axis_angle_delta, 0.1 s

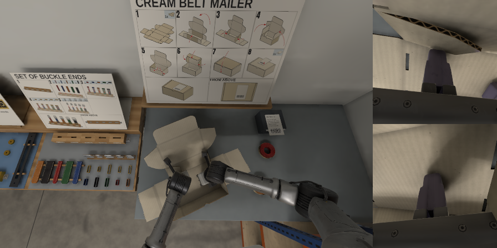R 251 -101 15, -5 23 -97, 26 -94 -23, 0. L 268 21 25, 16 5 -99, 26 -97 0, 0. Base. Head -8 69. Camera 215 -8 887, 36 -5 -93, -14 -99 0

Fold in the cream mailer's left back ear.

right position: 0.0 0.1 -0.6; rotation: 0.53 0.67 0.52 0.7
left position: -0.7 -1.2 0.6; rotation: -0.29 0.87 0.41 1.2
base: 0.0 0.0 0.0
